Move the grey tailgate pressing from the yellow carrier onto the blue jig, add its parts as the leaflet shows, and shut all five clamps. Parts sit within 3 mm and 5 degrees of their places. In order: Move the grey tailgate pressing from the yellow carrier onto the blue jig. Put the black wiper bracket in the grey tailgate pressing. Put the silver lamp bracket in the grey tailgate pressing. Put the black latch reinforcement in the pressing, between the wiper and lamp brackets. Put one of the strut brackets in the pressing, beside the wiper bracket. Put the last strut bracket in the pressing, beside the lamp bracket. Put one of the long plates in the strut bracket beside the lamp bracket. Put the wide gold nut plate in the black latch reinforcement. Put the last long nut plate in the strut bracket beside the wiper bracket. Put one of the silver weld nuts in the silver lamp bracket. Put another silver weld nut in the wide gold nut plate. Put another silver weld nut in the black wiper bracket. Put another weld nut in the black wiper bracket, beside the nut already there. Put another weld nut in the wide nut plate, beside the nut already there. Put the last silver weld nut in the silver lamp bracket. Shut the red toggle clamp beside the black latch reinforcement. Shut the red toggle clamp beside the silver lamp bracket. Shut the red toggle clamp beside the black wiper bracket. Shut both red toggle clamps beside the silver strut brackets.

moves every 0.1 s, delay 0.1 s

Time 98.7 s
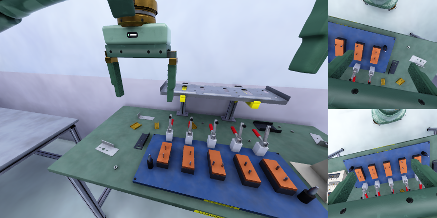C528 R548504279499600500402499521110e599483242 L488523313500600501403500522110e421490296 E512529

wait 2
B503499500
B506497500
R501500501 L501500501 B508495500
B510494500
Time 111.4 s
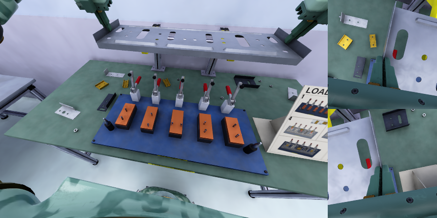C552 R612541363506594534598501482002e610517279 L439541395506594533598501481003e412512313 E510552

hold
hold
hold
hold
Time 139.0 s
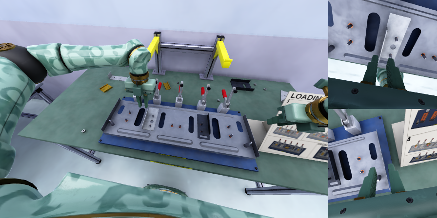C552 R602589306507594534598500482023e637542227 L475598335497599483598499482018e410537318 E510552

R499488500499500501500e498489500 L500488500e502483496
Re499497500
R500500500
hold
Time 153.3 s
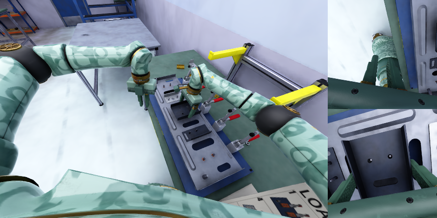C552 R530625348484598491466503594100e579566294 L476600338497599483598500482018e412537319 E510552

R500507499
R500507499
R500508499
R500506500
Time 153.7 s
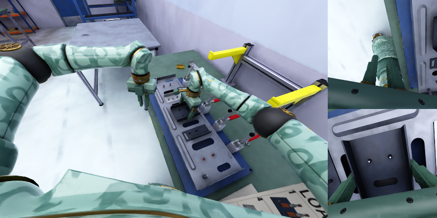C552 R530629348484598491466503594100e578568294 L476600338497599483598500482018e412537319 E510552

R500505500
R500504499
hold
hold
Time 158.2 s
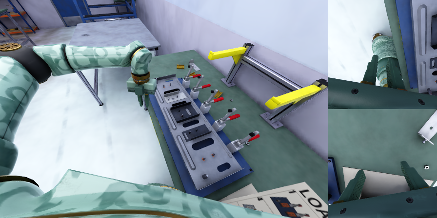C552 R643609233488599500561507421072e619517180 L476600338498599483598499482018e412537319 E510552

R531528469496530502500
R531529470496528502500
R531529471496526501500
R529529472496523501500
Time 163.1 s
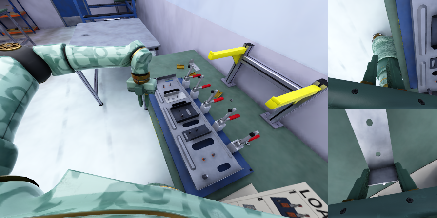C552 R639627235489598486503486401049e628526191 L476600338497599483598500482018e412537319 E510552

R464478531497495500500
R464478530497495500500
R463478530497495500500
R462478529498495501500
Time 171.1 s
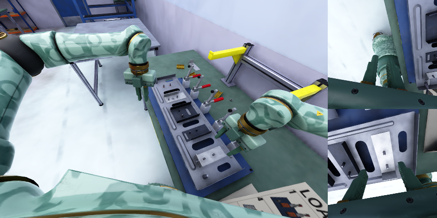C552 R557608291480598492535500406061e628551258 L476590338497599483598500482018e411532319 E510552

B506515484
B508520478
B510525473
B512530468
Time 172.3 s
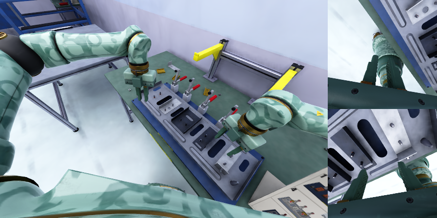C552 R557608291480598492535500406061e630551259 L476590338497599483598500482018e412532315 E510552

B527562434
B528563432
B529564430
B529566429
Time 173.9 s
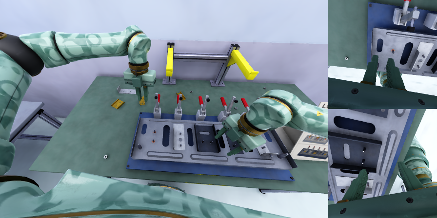C552 R557608291480598492535500406061e631551259 L476590338498599483598499482018e412532315 E510552

B518543453
B516539458
B514535463
B512530468
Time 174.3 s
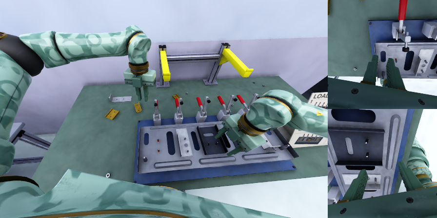C552 R557608291480598492535500406061e630551258 L476590338497599483598499482018e412532316 E510552

B511525473
B509521478
B506516484
B503510489
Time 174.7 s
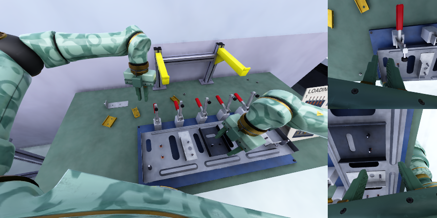C552 R557608291480598492535500406061e629551257 L476590337497599483598499482018e412532317 E510552

B502505495
hold
hold
hold
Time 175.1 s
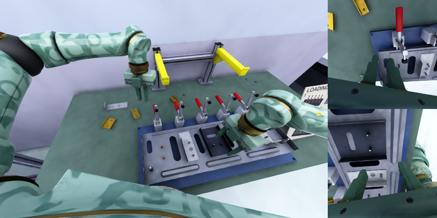C552 R557608291480598492535500406061e628551257 L476590338497599483598500482018e411532318 E510552

hold
L489505504500503499540
L477512511501507499540
L467518516502512498540
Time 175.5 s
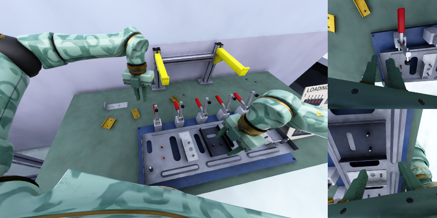C552 R557608291480598492535500406061e628551257 L472592339498599483598499479036e410532318 E510552

L461521518502515497521
L458522519502518497500
L457523520503520497500
L458523520503521497500
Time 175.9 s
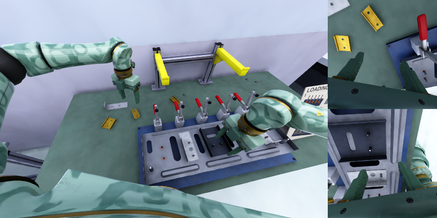C552 R557608291480598492535500406061e629551257 L455601347498599487589496455072e400535314 E510552

L458523520503521497500
L458522520504522497500
L459522520504523497500
L459523520504523498500
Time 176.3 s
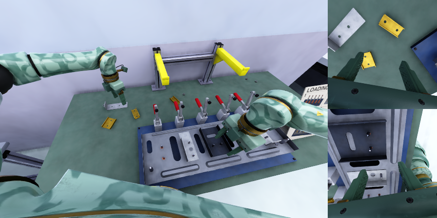C552 R557608291480598492535500406061e629551257 L437612356499600492570495428072e393538308 E510552

L458523520504522498500
L458522520503521499500
L459522519503520499500
L459522520504519499500
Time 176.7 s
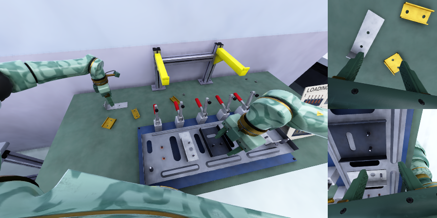C552 R557608291480598492535500406061e629551257 L418622365499600496542496409072e390542306 E510552

L460522520503516499500
L467518516502512500500
L477513512502509500500
L488507506
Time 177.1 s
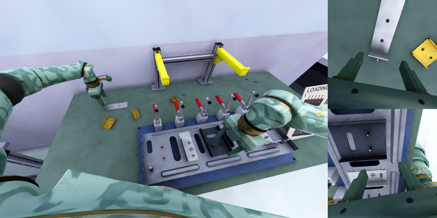C552 R557608291480598492535500406061e629551257 L402631372500600499521499402072e392548307 E510552

hold
L500499500
hold
hold
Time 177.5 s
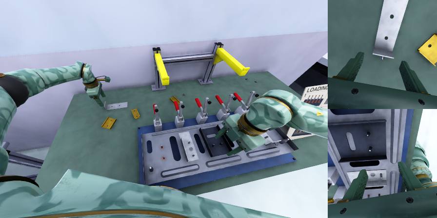C552 R557608291480598492535500406061e629551257 L400632373500600500518500402072e393549307 E510552

hold
L501500500
hold
hold
L500499500
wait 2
L500513498
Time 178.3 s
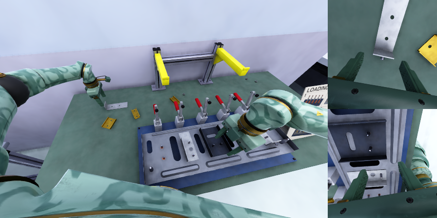C552 R557608291480598492535500406061e629551257 L400632374500600500519500402072e393549308 E510552

L500526497501501500500
L501529498
L501526499
L500520500500500500500
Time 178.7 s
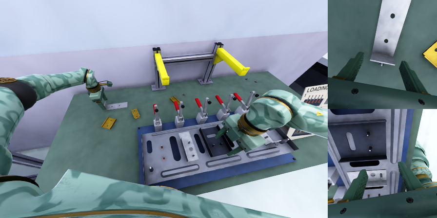C552 R557608291480598492535500406061e629551257 L400641373500600500518500402072e395554308 E510552

L500512500
L500505500
hold
L500500499
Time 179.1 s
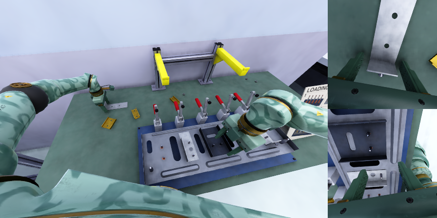C552 R557608291480598492535500406061e629551257 L400647373500600500518500402072e399559309 E510552

hold
L500499499500500500460
L500499500500500500460
L500499500500500500460
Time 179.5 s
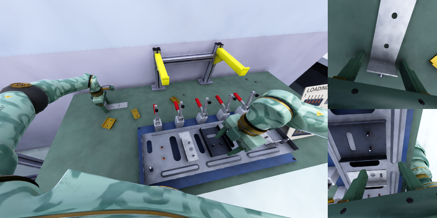C552 R557608291480598492535500406061e629551257 L400647373500600500518500402058e398559309 E510552

L500500500500500500490
L500500500500500500490
L500500499500500500490
hold
hold
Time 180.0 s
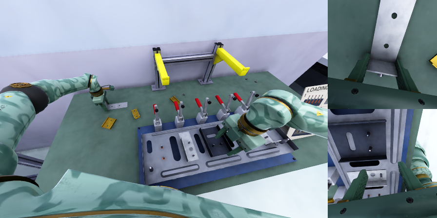C552 R557608291480598492535500406061e629551257 L400647373500600500518500402050e399559309 E510552

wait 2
L500496500
L500492500
L500487500
L500482500
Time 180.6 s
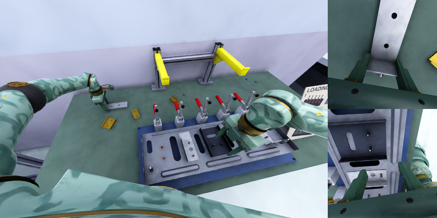C552 R557608291480598492535500406061e629551257 L400645373500600500518500402050e398558309 E510552

L499476500
L500473500
L500475499
L500480499
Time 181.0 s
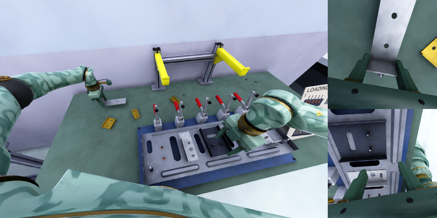C552 R557608291480598492535500406061e629551257 L400635373500600500518500402050e394552307 E510552

L500489499
hold
L500499500
hold
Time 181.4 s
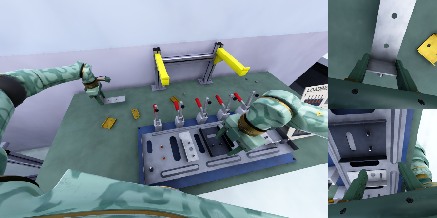C552 R557608291480598492535500406061e629551257 L400632373500600500518500402050e392549307 E510552

B499500500
B490499501
B477497502
B467496503
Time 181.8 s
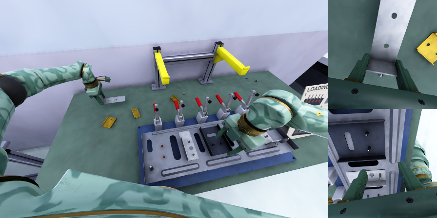C552 R557608291480598492535499406061e629550257 L400632372500600499518499402050e392549307 E510552

B465496503
B474497502
hold
hold
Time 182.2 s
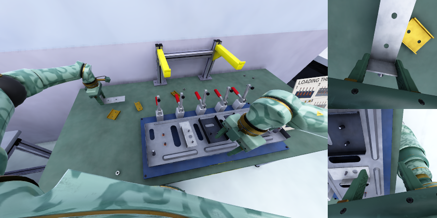C552 R557607292480598493535500406061e629551259 L400631373500600501518501402050e392549309 E510552

hold
hold
hold
hold
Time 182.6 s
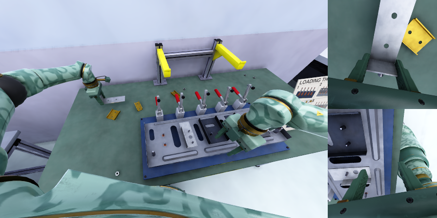C552 R557607291480598492535500406061e629551258 L400631373500600500518500402050e392549307 E510552

hold
L507496489500497501500
L516492477500494503500
L523488468499491504500
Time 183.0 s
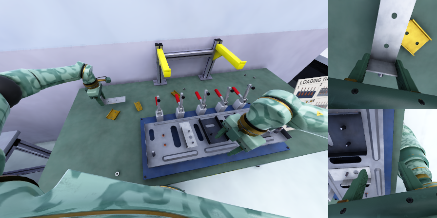C552 R557608291480598492535500406061e629551257 L402631369498600500521501402050e390548305 E510552

L529485462499488505500
L531483461499486505500
L532481462500485505500
L533479462500483505500
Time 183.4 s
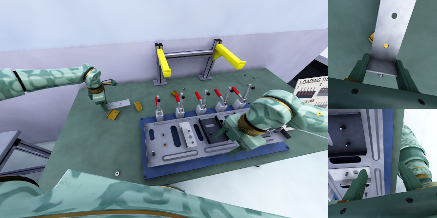C552 R557608291480598492535500406061e629551257 L415625354490600499539503408050e383543300 E510552

L534479463500482504500
L534478464501482503500
L535478465501482503500
L536478466502481503500
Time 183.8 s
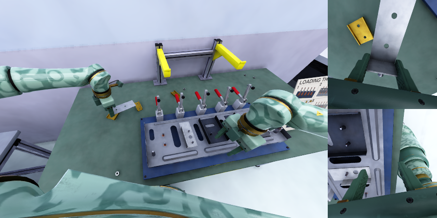C552 R557608291480598492535500406061e629551257 L430615338485599498562508422050e382540299 E510552

L537479466502480502500
L538480466502480501500
L539481467503481500500
L541482468503481500500
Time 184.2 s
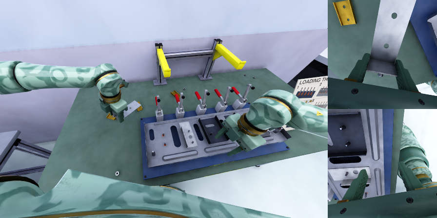C552 R557608291480598492535500406061e629551257 L446607324483598497582513444050e387539304 E510552

L543485469503480499500
L544489469503480498500
L546492470503481497500
L547498471503482496500
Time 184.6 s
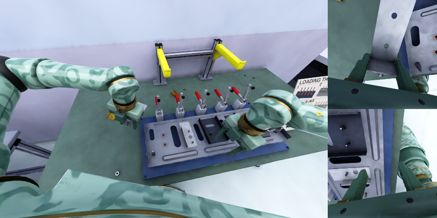C552 R557608291480598492535500406061e628551257 L464601310485599498595514471050e399540313 E510552

L547505473503483496500
L547513476502484495500
L546521479502484495500
L543529482502485494500
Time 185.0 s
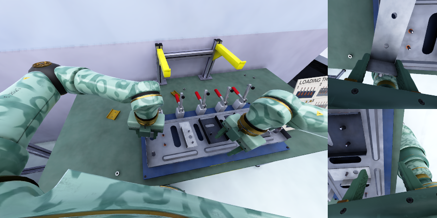C552 R557608291480598492535500406061e628551257 L485605299491600498600509497050e418549320 E510552

L538534486502487494500
L530531490502490494500
L521524494501493496500e514518495
L511513497501496497500e507507498
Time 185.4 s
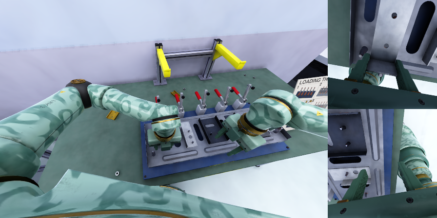C552 R557608291480598492535500406061e628551257 L499619294499600499599501515050e432563319 E510552

L503504499
L500500500
hold
L500500500500500501500
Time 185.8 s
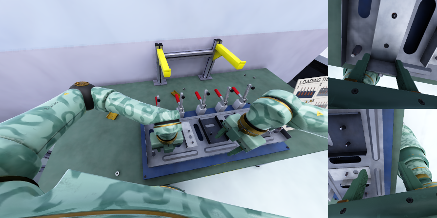C552 R557608291480598492535500406061e629551257 L501621294501600500599499517050e434565319 E510552

L501503501
L501506502501500500500
L501508501
L500508500e501500500
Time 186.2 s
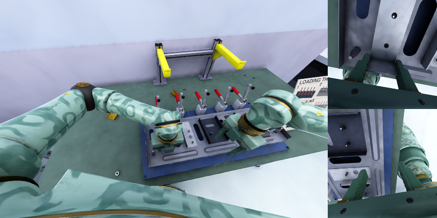C552 R557608291480598492535500406061e628551257 L501623294500600500599500517050e434566318 E510552

L500508500e502497501
L500507500e502497501
L500507500
L500508500
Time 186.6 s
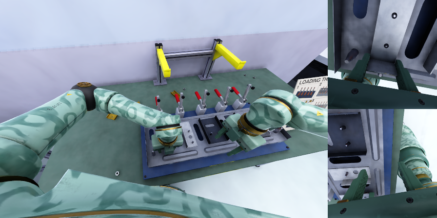C552 R557608291480598492535500406061e628551258 L502627294500600500599500517050e434566319 E510552

L499508500
L499507500
L500504501
L500502501
